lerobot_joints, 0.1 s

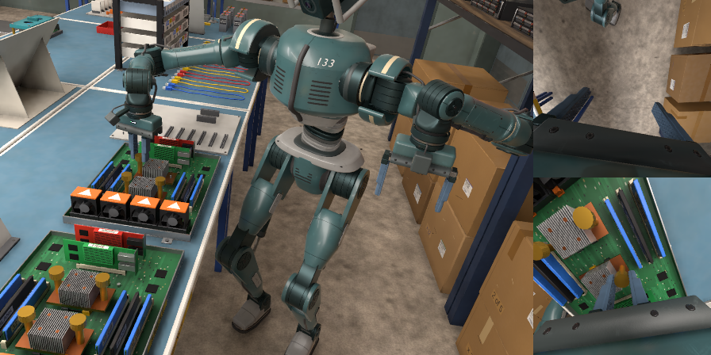R joints 65 56 -64 105 -102 99 31, 448 -277 75, 0 0 -100, 24 -97 0, 24. L joints 96 85 -75 114 -81 109 -134, 351 408 219, 0 0 -100, -26 97 0, 110. Torso joints 369. Base. Camera 1182 567 679, -74 -44 -50, -57 81 12
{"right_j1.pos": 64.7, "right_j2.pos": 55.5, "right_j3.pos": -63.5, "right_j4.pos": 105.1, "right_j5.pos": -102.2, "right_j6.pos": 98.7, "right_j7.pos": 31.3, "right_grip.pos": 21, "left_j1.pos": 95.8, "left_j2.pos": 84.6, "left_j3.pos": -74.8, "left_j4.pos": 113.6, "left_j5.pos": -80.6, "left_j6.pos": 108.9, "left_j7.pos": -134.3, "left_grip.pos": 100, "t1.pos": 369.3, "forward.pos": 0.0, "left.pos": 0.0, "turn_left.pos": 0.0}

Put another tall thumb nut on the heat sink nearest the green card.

{"right_j1.pos": 63.8, "right_j2.pos": 55.4, "right_j3.pos": -62.4, "right_j4.pos": 105.6, "right_j5.pos": -103.0, "right_j6.pos": 99.2, "right_j7.pos": 58.9, "right_grip.pos": 0, "left_j1.pos": 95.8, "left_j2.pos": 84.6, "left_j3.pos": -74.8, "left_j4.pos": 113.6, "left_j5.pos": -80.5, "left_j6.pos": 108.9, "left_j7.pos": -134.3, "left_grip.pos": 100, "t1.pos": 369.2, "forward.pos": 0.0, "left.pos": 0.0, "turn_left.pos": 0.0}
